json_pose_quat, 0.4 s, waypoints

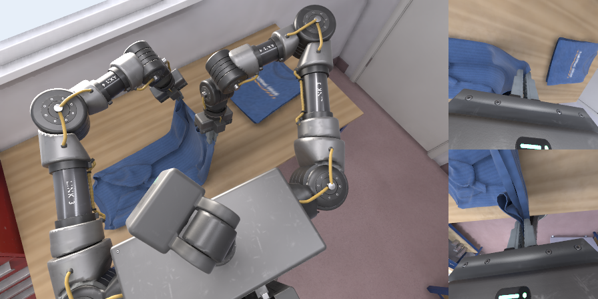R 383 -125 251, -17 22 -96, 8 -97 -24, 6. L 593 -92 253, 15 -26 -96, 8 -96 27, 4. Base. Camera 13 -7 1021, 37 -16 -91, -44 -90 -2
{"right": {"position": [0.383, -0.125, 0.251], "rotation": [0.117, -0.989, -0.048, 0.079], "gripper": 0.006}, "left": {"position": [0.593, -0.092, 0.253], "rotation": [0.134, 0.987, 0.051, 0.067], "gripper": 0.004}, "base": [0.000, 0.000, 0.000]}

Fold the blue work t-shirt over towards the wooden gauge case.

{"right": {"position": [0.378, -0.139, 0.251], "rotation": [0.118, -0.990, -0.034, 0.076], "gripper": 0.007}, "left": {"position": [0.589, -0.114, 0.253], "rotation": [0.137, 0.988, 0.033, 0.064], "gripper": 0.000}, "base": [0.000, 0.000, 0.013]}
